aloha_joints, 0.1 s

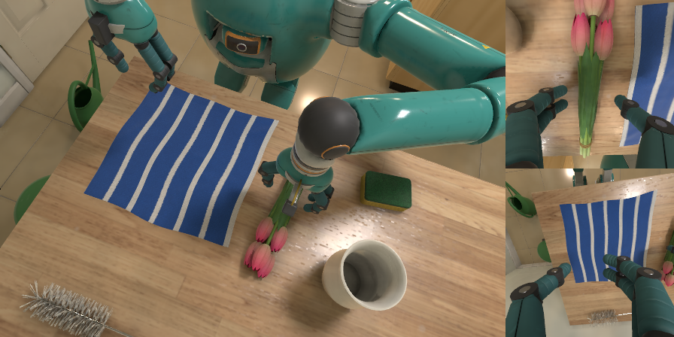R joints 153 53 -85 91 127 -99 -17, 437 -43 200, 0 0 -100, 0 100 0, 47, tips 0 -36 146, 12 27 147, -12 27 147. L joints 127 85 -80 113 -70 94 -36, 462 252 59, 0 1 -100, -3 -100 -1, 69, tips 0 45 145, 12 -40 147, -12 -40 147. Torso joints 370. Base. Camera 688 223 614, -39 -9 -92, -40 91 8
[2.209, 1.486, -1.398, 1.966, -1.226, 1.635, -0.624, 0.54, 0.000, 0.045, 0.145, 0.012, -0.040, 0.147, -0.012, -0.040, 0.147, 2.668, 0.924, -1.483, 1.594, 2.218, -1.731, -0.294, 0.37, 0.000, -0.036, 0.146, 0.012, 0.027, 0.147, -0.012, 0.027, 0.147, 0.370, 0.000, 0.000, 0.000]

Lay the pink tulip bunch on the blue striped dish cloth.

[2.170, 1.491, -1.407, 1.990, -1.255, 1.596, -0.620, 0.50, 0.000, 0.040, 0.145, 0.012, -0.039, 0.147, -0.012, -0.039, 0.147, 2.667, 0.924, -1.483, 1.594, 2.218, -1.731, -0.294, 0.31, 0.000, -0.034, 0.146, 0.012, 0.025, 0.147, -0.012, 0.025, 0.147, 0.370, 0.000, 0.000, 0.000]
